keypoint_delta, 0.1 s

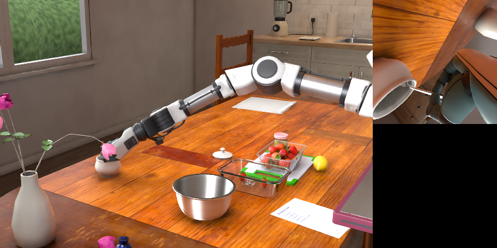R -286 541 1507, -88 24 42, -29 42 -86, 0, tips 18 37 106, 19 50 108, 7 45 62, -10 43 55. Camera 643, 0 28 96, 100 0 0

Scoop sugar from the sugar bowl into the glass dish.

R507503504493500490496508483t500505498i501495497m500500500r500500500
